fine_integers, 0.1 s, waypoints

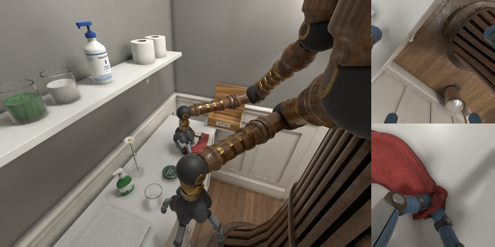R 571 -237 3, 0 0 -100, 71 71 0, 2, tips 0 -15 179, 146 0 158, -1 6 181, -145 0 158. L 329 217 143, 0 0 -100, 0 -100 0, 195, tips 0 110 179, 110 0 179, 0 -110 179, -110 0 179. Base. Camera 212 499 789, 35 -74 -58, -91 -42 -1
57133,-23741,265,11975,29005,37,183,0,-1545,17869,14604,1,15758,-57,597,18071,-14493,2,15809,32906,21749,14340,-31402,3,29,19540,0,10972,17885,10982,0,17879,-1,-10982,17880,-10982,0,17879,0,0,0

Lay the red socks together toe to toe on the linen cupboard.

58734,-22263,280,12137,28992,-75,0,0,-69,17158,13392,1,16719,-36,-1146,16680,-13203,2,16875,32887,21698,14368,-31407,3,15,19540,0,10972,17885,10982,0,17879,-1,-10982,17880,-10984,0,17878,34,-51,-4
